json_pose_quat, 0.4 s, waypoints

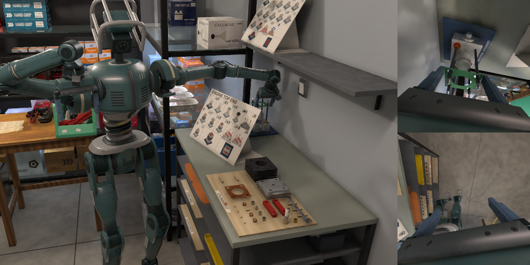R 360 -298 418, 0 0 -100, 0 -100 0, 110. L 141 810 178, -43 13 -89, -34 -94 3, 88. Base. Camera 1524 -628 842, -75 53 -40, 58 82 1
{"right": {"position": [0.360, -0.298, 0.418], "rotation": [0.000, -1.000, 0.000, 0.001], "gripper": 0.110}, "left": {"position": [0.141, 0.810, 0.178], "rotation": [0.026, -0.957, 0.172, 0.232], "gripper": 0.088}, "base": [0.000, 0.000, 0.000]}

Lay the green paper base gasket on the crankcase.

{"left": {"position": [0.141, 0.810, 0.136], "rotation": [0.030, -0.958, 0.171, 0.230], "gripper": 0.085}}
